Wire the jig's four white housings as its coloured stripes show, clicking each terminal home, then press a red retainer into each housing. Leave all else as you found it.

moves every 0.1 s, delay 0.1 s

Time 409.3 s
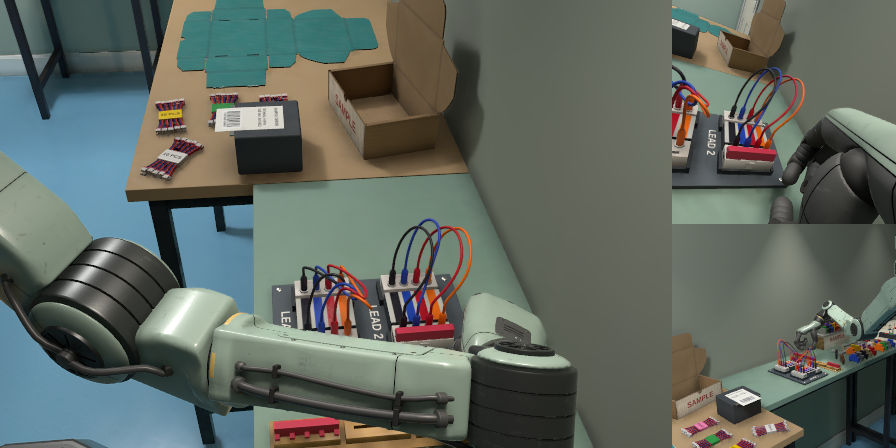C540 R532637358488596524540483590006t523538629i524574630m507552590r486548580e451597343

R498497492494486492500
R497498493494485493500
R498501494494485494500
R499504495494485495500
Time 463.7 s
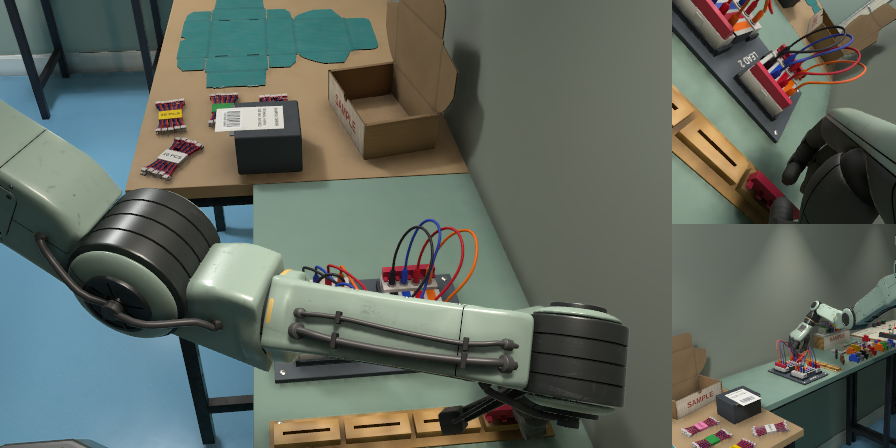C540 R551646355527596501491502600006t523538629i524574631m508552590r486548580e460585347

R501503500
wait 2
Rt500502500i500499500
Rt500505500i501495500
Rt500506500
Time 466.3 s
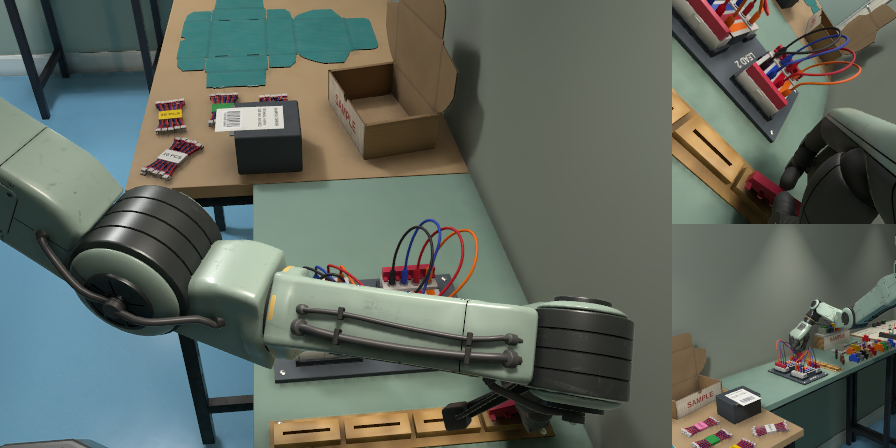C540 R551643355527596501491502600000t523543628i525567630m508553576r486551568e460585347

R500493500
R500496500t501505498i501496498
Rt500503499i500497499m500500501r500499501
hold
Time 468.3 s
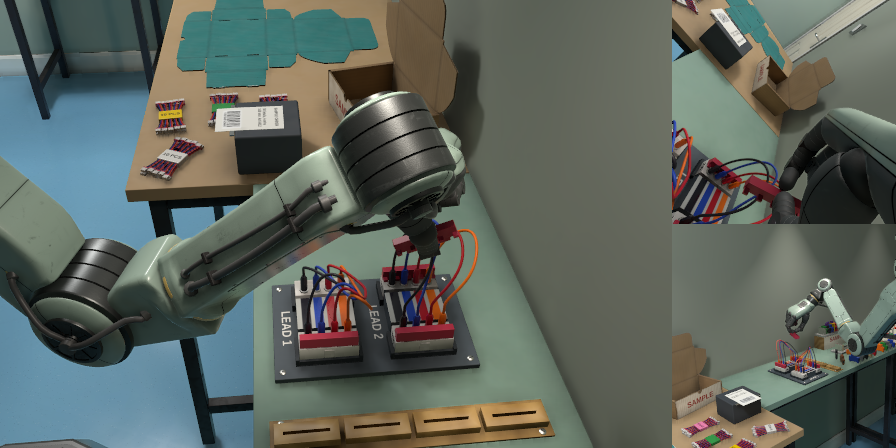C540 R523606385534593514502485599000t522544629i525567631m508554576r486552568e442608357

R472499545502501504500
R471508543502502503500
R471516539503503502500
R471524535504505502500
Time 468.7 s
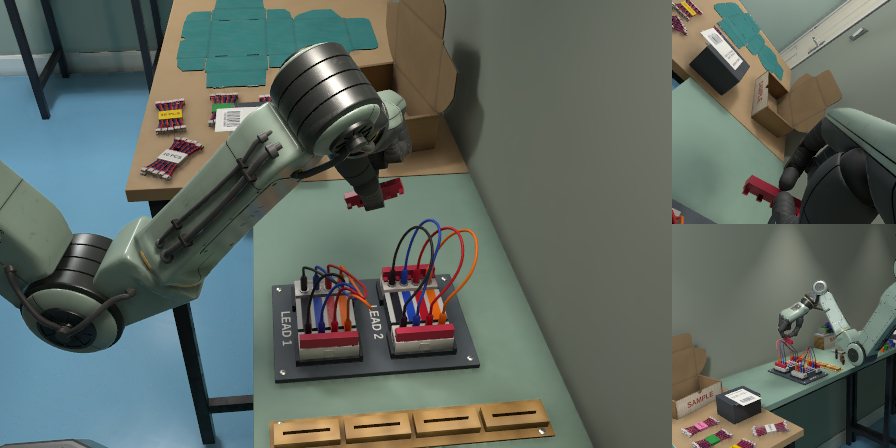C540 R508609406531594515506482598000t522544629i525567631m508554576r486552568e430617368

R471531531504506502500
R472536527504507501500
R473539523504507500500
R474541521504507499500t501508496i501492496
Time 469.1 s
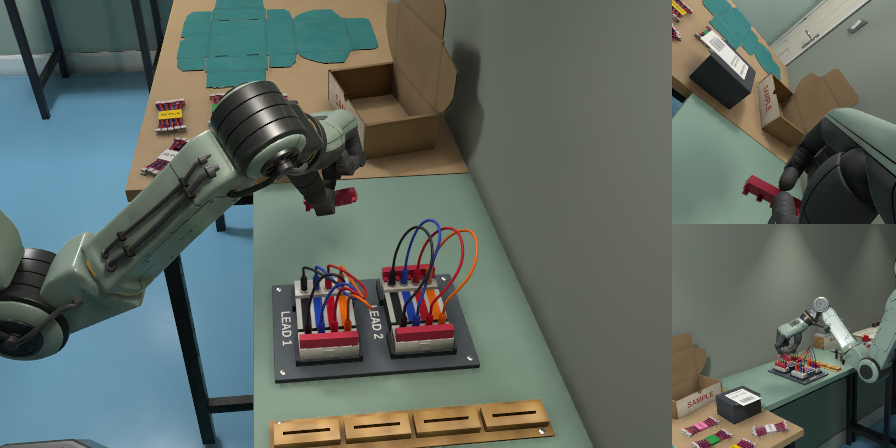C540 R496625419531594517517477596000t522544629i525567631m508554576r486552568e409627372

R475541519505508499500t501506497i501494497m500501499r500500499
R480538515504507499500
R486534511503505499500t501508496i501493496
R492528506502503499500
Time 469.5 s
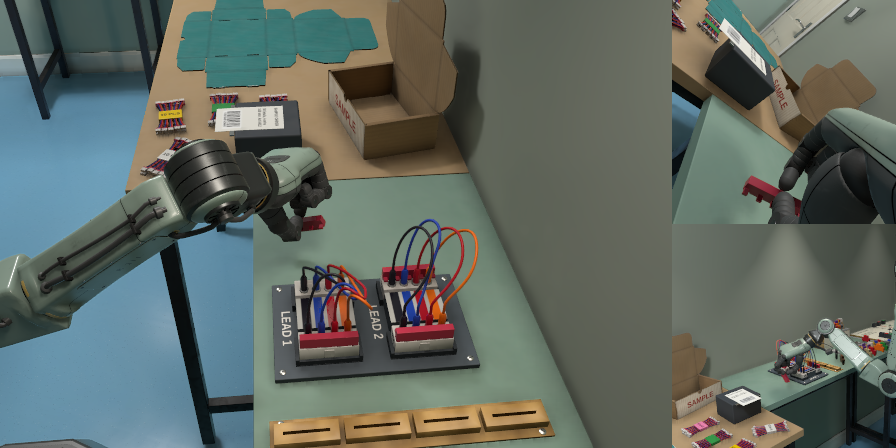C540 R487641426533592519527472592000t522544629i525566631m508555575r486552567e387631371

R497521502t501509495i501492495
R500513500t501507496i501494496
R500507500t501504498i501496498
R500503500500500499500m500499501r500500501
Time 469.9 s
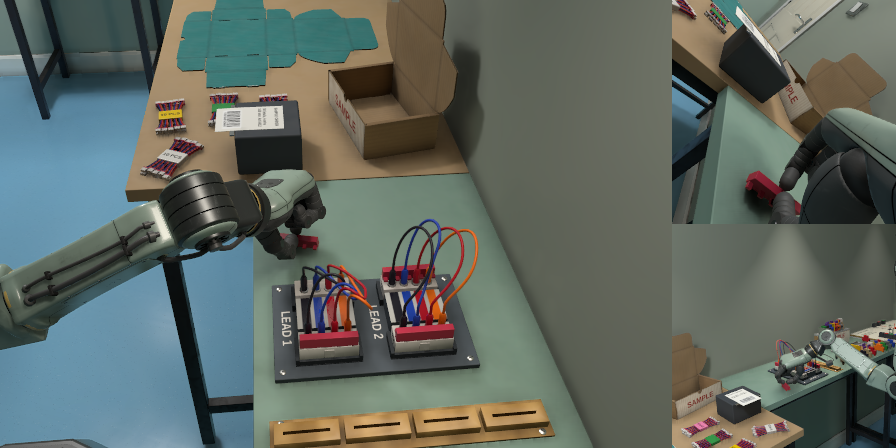C540 R486648426534592519528471592000t522544629i525567631m508555575r486552567e383632370

hold
Rt501505498
Rt501506497i501494497
Ri501495497
Rt500502499i500498499
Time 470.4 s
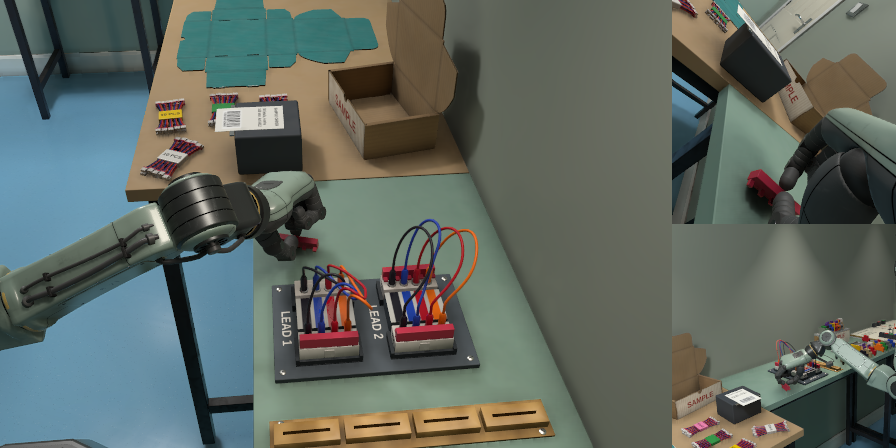C540 R486648426535592519527470591000t522543629i525567631m508554576r486552568e383632370

R500501499t500499500i500501500
R500500499
R499499499t500499500
R500498499t500498500i500502500
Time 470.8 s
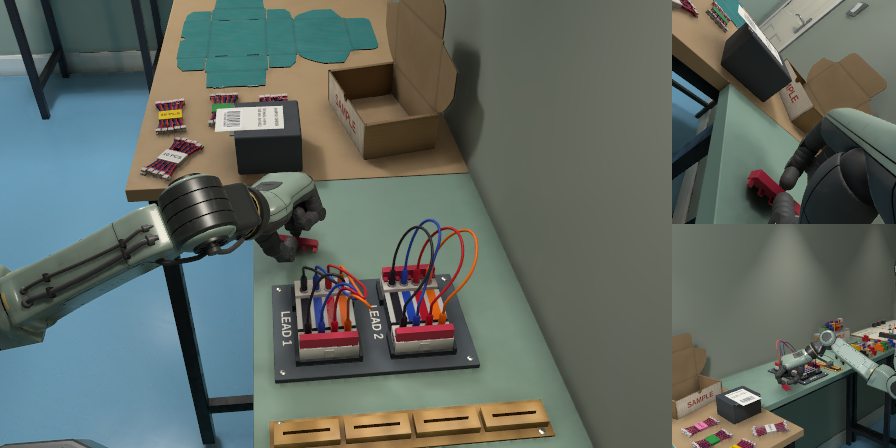C540 R486648426535592519527470592000t522543629i525567631m508554576r486552568e383632370

R500496500t500496500i499505500m500499505r500498505
R500492501500503501500t500493500i499508500m500498508r500497508
R500488501500507502500t500490501i498510500m500498509r500497508
R500487500499512503500t500489500i499511499m500500507r500499506
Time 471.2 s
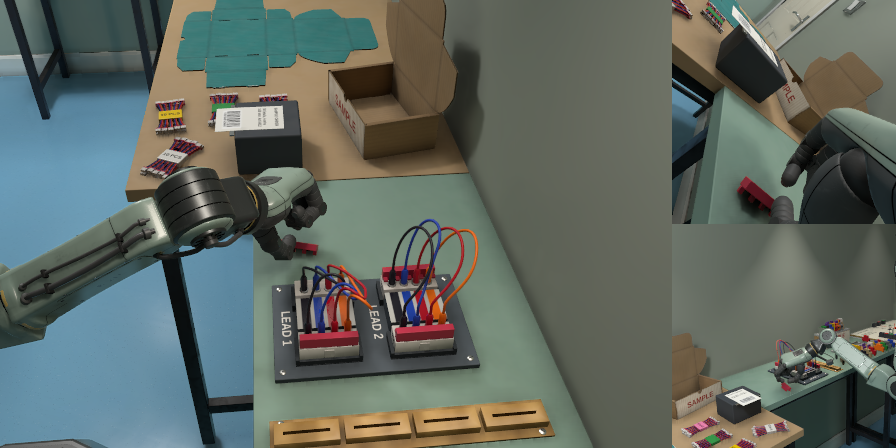C540 R486645426534592517533471590008t522536629i524575631m508552584r487549575e383632370

R500489500499516505500t500489500i499511500m500501505r500500504
R500492500500517506500t499489502i499511500m500501504r500500503
R500494500501517506500t497489508i498511506
R500496500501518506500t496489513i497511511
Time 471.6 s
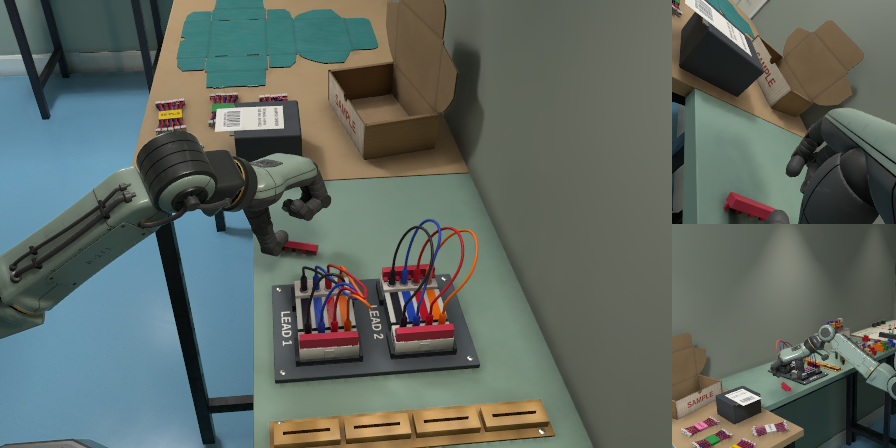C540 R486641425530595510554475580027t522524630i522587631m508552589r487549579e382632371

R500497500501518506500t498489515i497511516
R500497500501518505500t502489512i498509513
R500497500501518505500i500506508
R500497500502518505500t502497503
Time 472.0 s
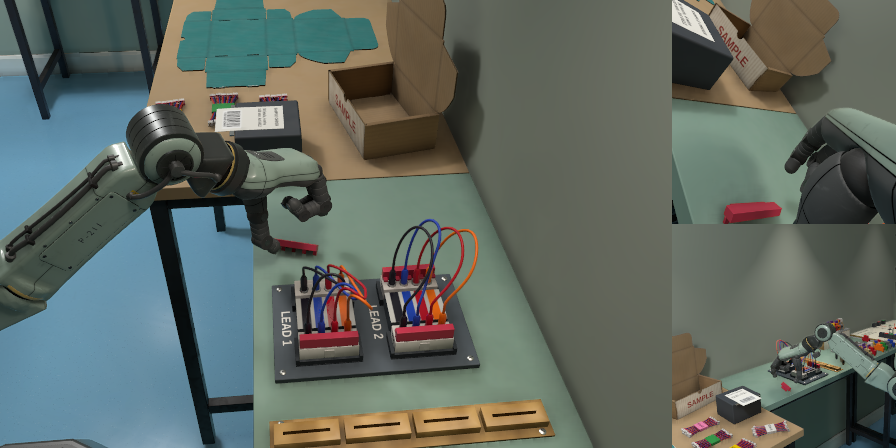C540 R485640425523597504576479562048t520510647i519602648m508552590r487548579e382632371

R500498500502518505500t499500501
R500499500501518505500
R500498500501518505500
R500498500501518504500
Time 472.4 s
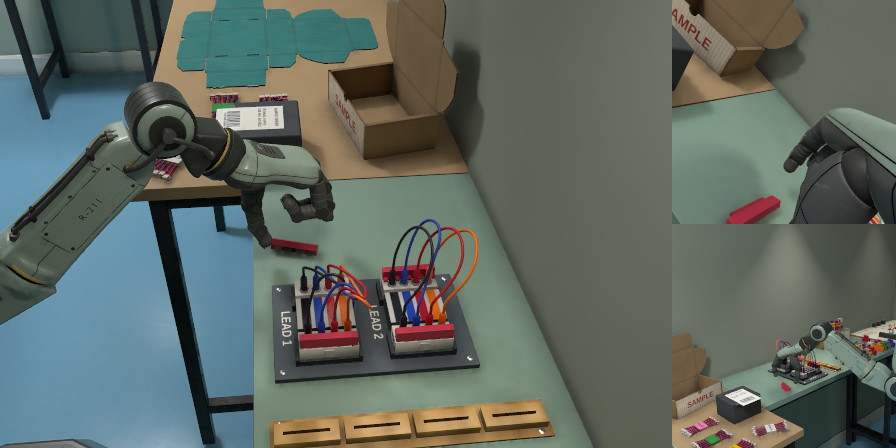C540 R485639425516599501592485537050t520509649i520604650m508552590r487548579e385632373

R499499500500518504500
R499499499500518505500
R500499499501518505500
R500500500501518505500
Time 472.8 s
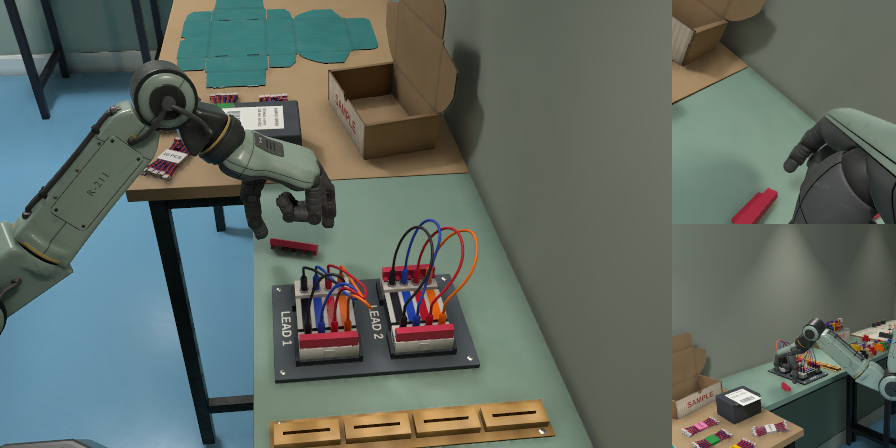C540 R485639424509600499599491509050t520509649i520603650m508552590r487548579e389631377

R500500500501518504500
R500501499501517504500
R500502499501516504500
R500504500501513503500
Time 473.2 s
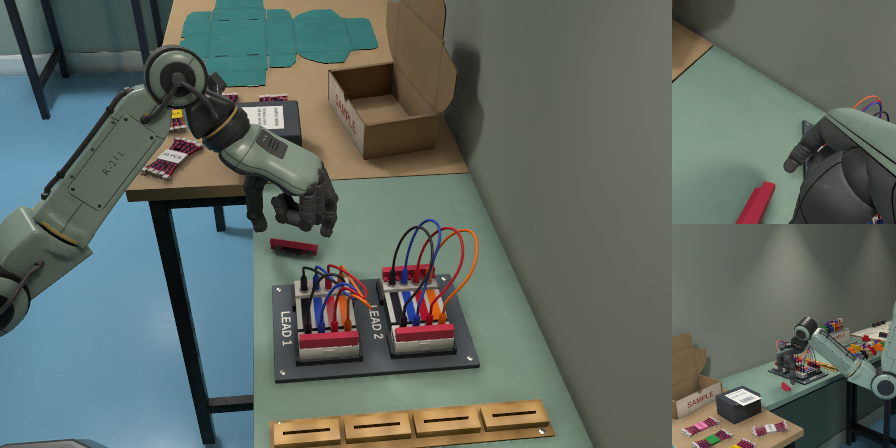C540 R484639424503600500598497482050t520509649i520603650m508552590r487548579e394630382

R500505500501508502500
R500503500500504501500
hold
hold
